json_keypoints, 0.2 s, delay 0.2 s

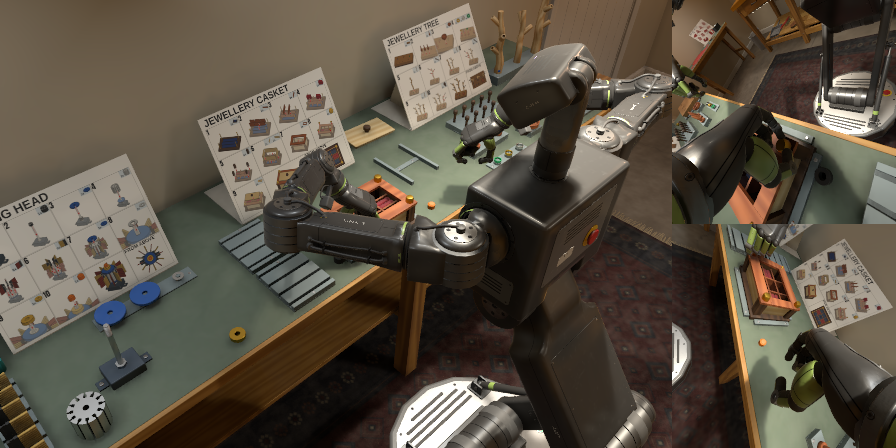R 371 -287 128, 2 0 -100, 66 75 1, 16, tips 17 25 107, 17 69 108, 7 43 74, -10 40 66, -22 39 60. L 418 88 80, 1 2 -100, 64 77 2, 8, tips 19 -31 107, 18 -62 108, 7 -45 63, -10 -43 56, -22 -41 51. Base. Camera -391 886 1125, 56 -50 -67, -67 -74 -1
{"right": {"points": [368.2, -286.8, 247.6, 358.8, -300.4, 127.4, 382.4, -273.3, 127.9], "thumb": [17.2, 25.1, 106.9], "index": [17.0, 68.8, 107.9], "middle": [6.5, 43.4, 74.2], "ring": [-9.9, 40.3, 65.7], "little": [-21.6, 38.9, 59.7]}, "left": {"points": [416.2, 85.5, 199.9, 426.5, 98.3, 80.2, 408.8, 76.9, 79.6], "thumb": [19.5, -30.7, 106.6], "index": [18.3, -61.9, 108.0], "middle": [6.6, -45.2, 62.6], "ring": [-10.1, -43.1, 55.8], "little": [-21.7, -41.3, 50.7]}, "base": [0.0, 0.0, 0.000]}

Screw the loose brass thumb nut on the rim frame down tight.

{"right": {"points": [368.5, -287.0, 247.5, 359.1, -300.6, 127.3, 382.8, -273.3, 127.8], "index": [16.6, 69.4, 107.6], "middle": [6.5, 43.3, 73.7], "ring": [-10.0, 40.4, 65.4], "little": [-21.4, 38.8, 59.6]}, "left": {"points": [418.1, 85.1, 199.3, 428.7, 89.8, 79.4, 409.3, 85.0, 79.2], "thumb": [18.6, -39.0, 103.0], "index": [19.9, -52.1, 103.2], "middle": [6.6, -45.2, 62.5], "ring": [-10.2, -43.4, 55.7], "little": [-20.9, -40.5, 51.2]}, "base": [-0.1, 0.0, 0.000]}
